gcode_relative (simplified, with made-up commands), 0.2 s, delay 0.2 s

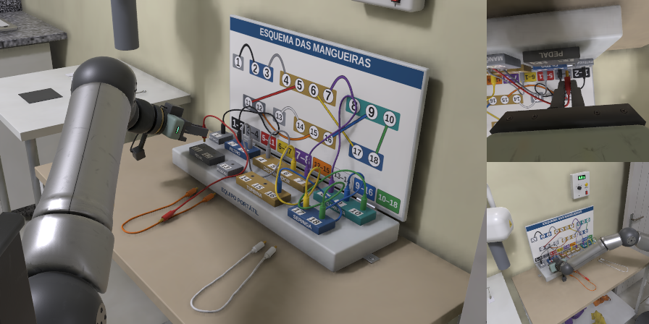R 838 -60 110, 59 -69 -41, 76 65 0, 10. Base. Camera -427 -232 639, 90 5 -43, 6 -100 1

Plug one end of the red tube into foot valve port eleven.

G91 G1 X0.4 Y0.5 Z-7.4 A0.0 B0.0 C0.0 S0.3
